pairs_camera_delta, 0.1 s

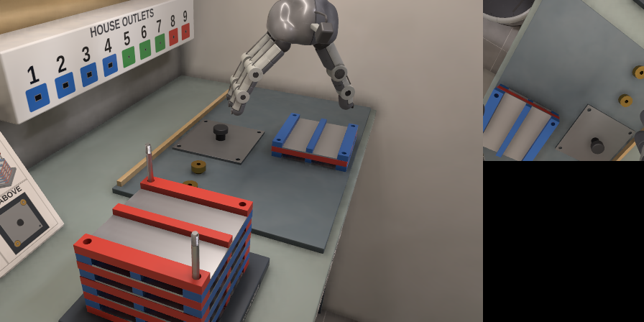R 87 -106 730, -8 86 50, -99 1 -17, 152, tips 0 -101 171, 30 99 173, 0 99 173, -30 99 173. Base. Camera 462, 4 -86 -51

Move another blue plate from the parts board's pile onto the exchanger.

position x=+23 y=-1 z=+47 rotation rx=+0.1 ry=+7.8 rz=+4.6 thumb thumb_x=+0 thumb_y=+0 thumb_z=+0 index index_x=+0 index_y=+1 index_z=+1 middle middle_x=+0 middle_y=+0 middle_z=+0 ring ring_x=+0 ring_y=+0 ring_z=+0 | base forward=+0 left=+0 turn_left=+0.0
